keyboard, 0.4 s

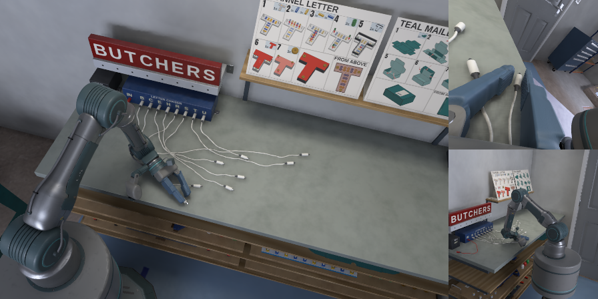R -71 1234 621, 65 35 -67, -66 -17 -73, 18. Base. Camera 1255, 6 82 57, 100 -7 0

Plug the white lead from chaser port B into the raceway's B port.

> x18
